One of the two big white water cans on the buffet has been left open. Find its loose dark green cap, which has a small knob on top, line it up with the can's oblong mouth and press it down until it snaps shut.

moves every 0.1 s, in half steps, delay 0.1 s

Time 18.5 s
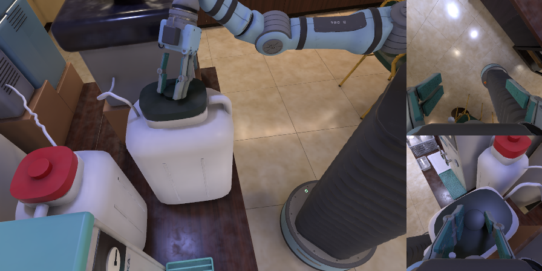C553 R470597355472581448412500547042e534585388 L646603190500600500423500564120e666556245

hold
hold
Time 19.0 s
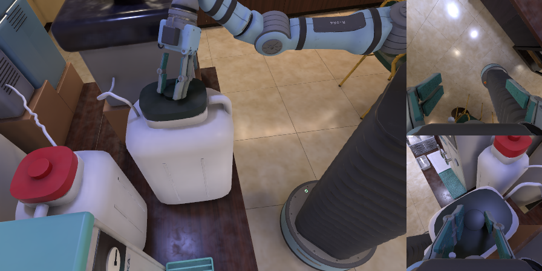C553 R470597355472581448412500547042e534585387 L646603190500600500423500564120e666556245

hold
R502498501 L502500501
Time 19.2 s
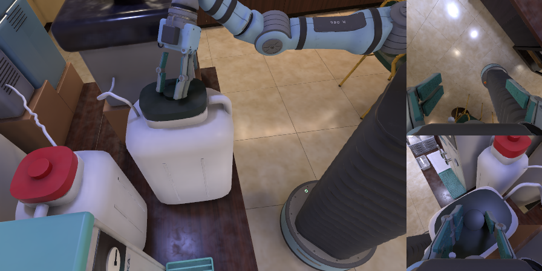C553 R470596356472581448412500547060e534584387 L646603190500600500423500564120e666557245

R500498500498500499520
R500488500
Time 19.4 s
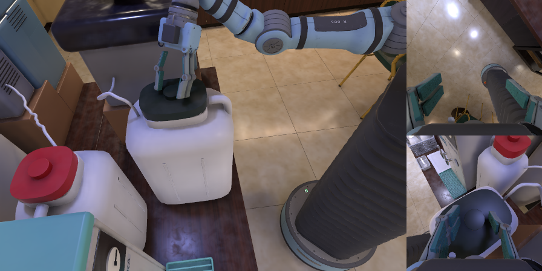C553 R470596356472581448412500547062e534584387 L646603190500600500423500564120e666557245

R502476501499500502500
R506472502496502507500
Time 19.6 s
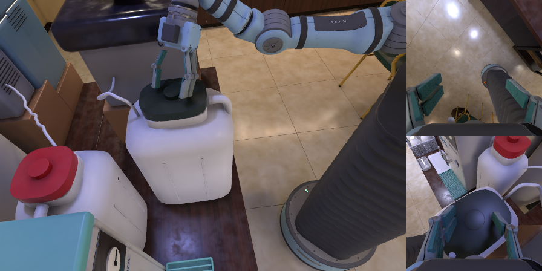C553 R470595356473581448412500547080e534584387 L646603190500600500423500564120e666557245

R518474503493502511500
R542468507492500512500
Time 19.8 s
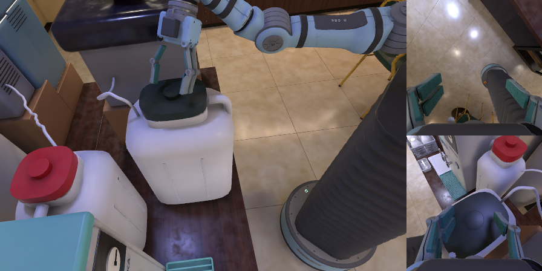C553 R470592356470579447412499547080e534583388 L646603190500600500423500564120e666556245

R563460511493498511500
R579454513496498507500
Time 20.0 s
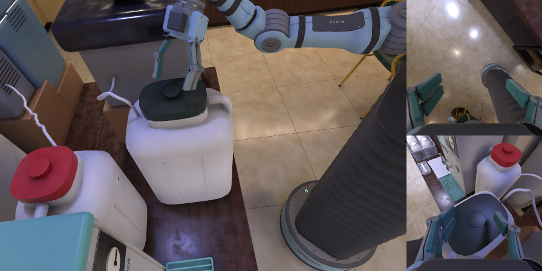C553 R475587356465576445413494548080e537588399 L646603189500600501423500564120e666557245

R586454513501496502500
R578460511505496497500
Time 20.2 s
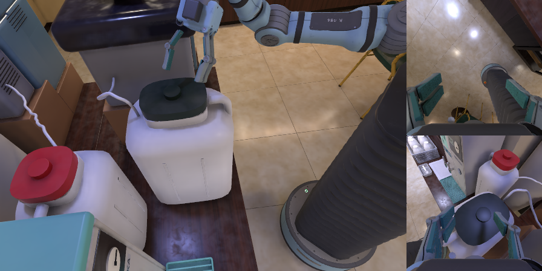C553 R484582358462574445413492549080e540586407 L646603190500600501423500564120e666557245

R560470508505496495500
R532486503
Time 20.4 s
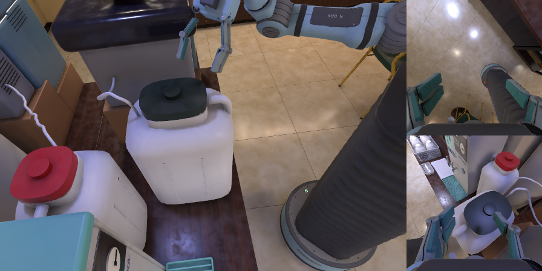C553 R492578359463576447413491548080e540585408 L646603190500600500423500564120e666556245

hold
hold
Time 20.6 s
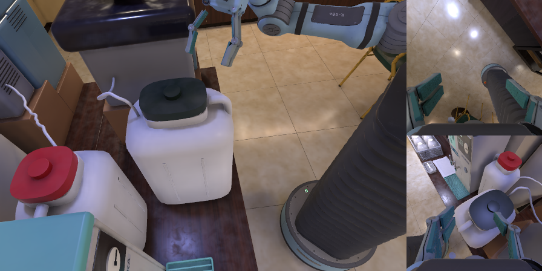C553 R495577359464577447412491547080e540584408 L646603189500600500423500564120e666556245

R499500502
hold
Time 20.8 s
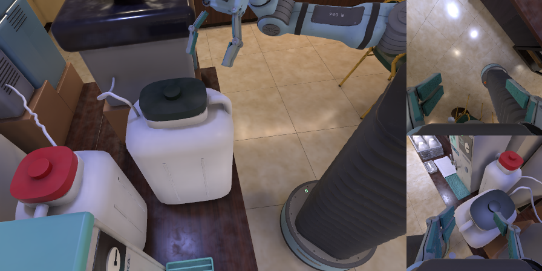C553 R494577359464577447412492547080e540584408 L646603189500600500423500564120e666556245

hold
hold
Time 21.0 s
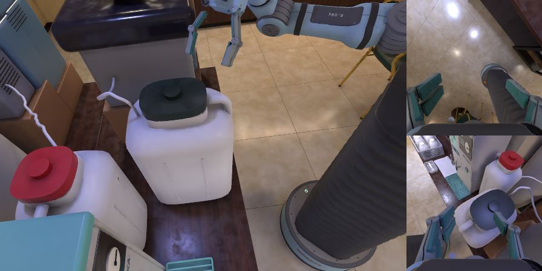C553 R494577359465577447412492547080e540584408 L646603190500600500423500564120e666556245

hold
hold
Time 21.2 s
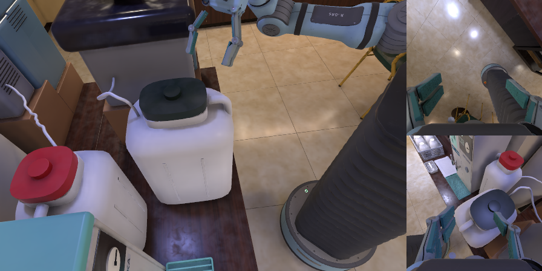C553 R494577359465577447412492547080e540584408 L646603190500600500423500564120e666556245

R501500498
hold
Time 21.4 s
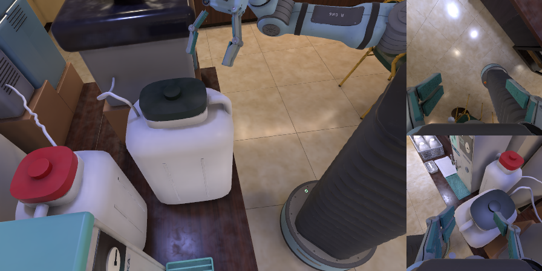C553 R494577359465577447412492547080e540584407 L646603190500600500423500564120e666556245

R502498501
hold
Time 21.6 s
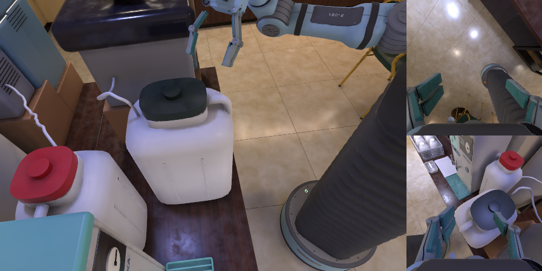C553 R494577359465577447412492547080e540584407 L646603190500600500423500564120e666556245

hold
hold
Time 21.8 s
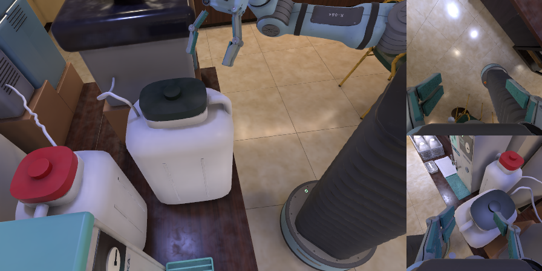C553 R495577359465577447412492547080e540584407 L646603190500600500423500564120e666556245

hold
hold
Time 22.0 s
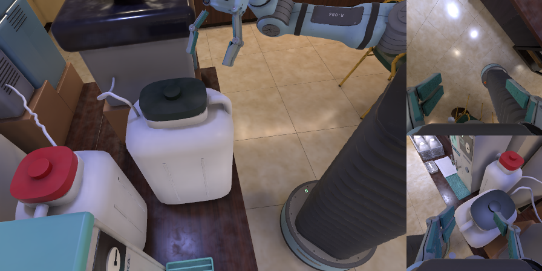C553 R495577359465577447412492547080e540584407 L646603190500600500423500564120e666556245

hold
hold
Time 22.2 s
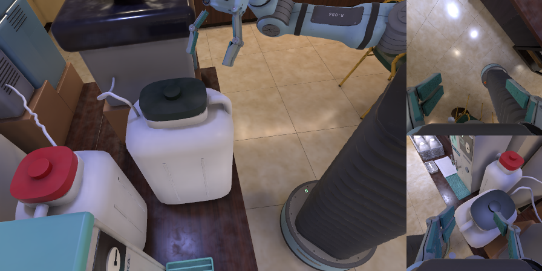C553 R495577359465577447412492547080e540584407 L646603190500600500423500564120e666556245

hold
hold
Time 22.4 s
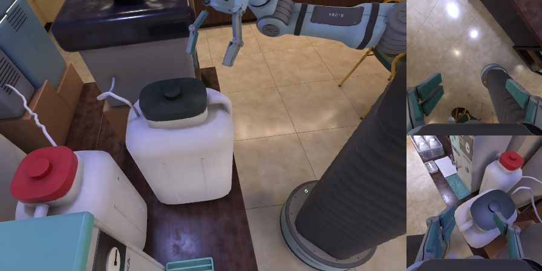C553 R495577359465577447412492547080e540584407 L646603190500600500423500564120e666556245

done
